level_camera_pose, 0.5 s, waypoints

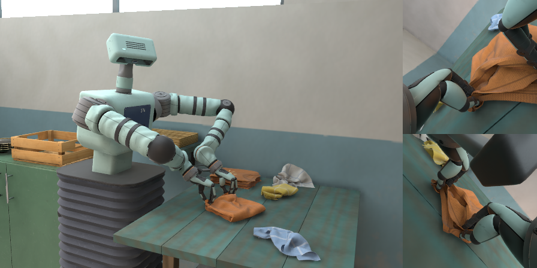R 44 498 1399, 19 98 -6, 93 -19 -32, 3, tips 13 26 105, 18 41 105, 3 42 105. L 134 496 1484, 18 98 -8, -89 20 40, 0, tips 11 -25 104, 18 -37 104, 3 -38 105. Base. Camera 1324, 0 16 99, 100 -3 0
R511624600519598494593481468003t500500500i500500500m500500500 L533624621518598492411520540000t500500500i500500500m500500500 B500500500

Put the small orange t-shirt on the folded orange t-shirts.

R520580593485599505593516467000t506542476i496474483m501485492 L544580615486599506410485541000t506461479i495523484m502513492
